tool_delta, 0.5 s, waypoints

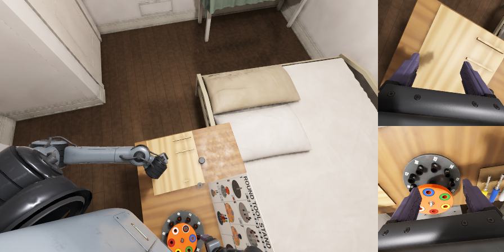R 76 842 -238, -24 97 -6, 27 0 -96, 80. L -167 846 143, -18 94 30, 86 0 50, 80. Base. Camera 1013, 0 93 36, 100 0 0

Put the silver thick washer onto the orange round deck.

R501502500 L498500500 B485371365
